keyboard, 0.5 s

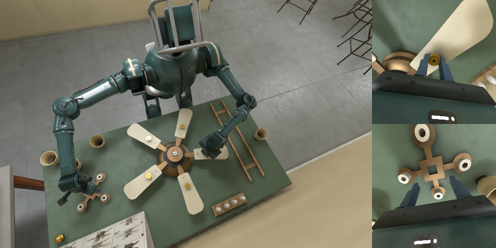R -375 964 83, 0 100 0, -92 0 39, 74. L 209 911 263, 0 100 0, 63 0 -77, 25. Base. Camera 1024, 10 90 43, 99 -11 0

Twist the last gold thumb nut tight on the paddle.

L> e61 x25
